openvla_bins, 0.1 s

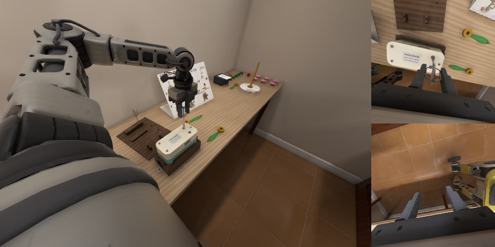R 346 168 123, 0 74 67, -71 47 -52, 60. L -8 -47 530, 0 74 67, 70 -48 53, 32. Base. Head 45 42. Camera 552, 0 -74 -67

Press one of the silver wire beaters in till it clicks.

128 128 128 128 128 128 139 128 131 131 128 128 128 0 128 128 128 128 128
